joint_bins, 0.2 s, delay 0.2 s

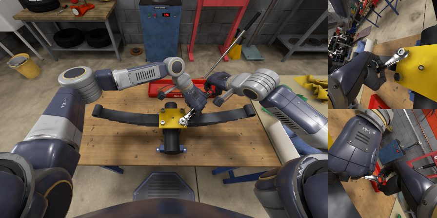R joints 70 72 -83 119 52 -64 15, 490 -222 214, 25 -14 -96, 85 50 15, 18, tips 14 32 124, 25 67 126, 6 63 126, -10 43 56, -22 41 51. L joints 4 81 -89 72 114 -63 -82, 422 -144 161, 19 -20 -96, 72 70 -1, 0, tips 17 -40 106, 21 -50 108, 7 -45 64, -10 -43 57, -22 -41 52. Torso joints 595. Base. Head 0 56. Camera 106 -2 644, 56 0 -83, 0 -100 0

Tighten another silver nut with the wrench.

127 128 128 127 128 128 128 9 128 128 128 128 128 128 128 128 128 128 128 128 128 128 128 128 128 128 128 128 128 128 0 128 128 128 128 128 128 128 128 128 128 128 128 128 128 128 128 128 128 128 128 128
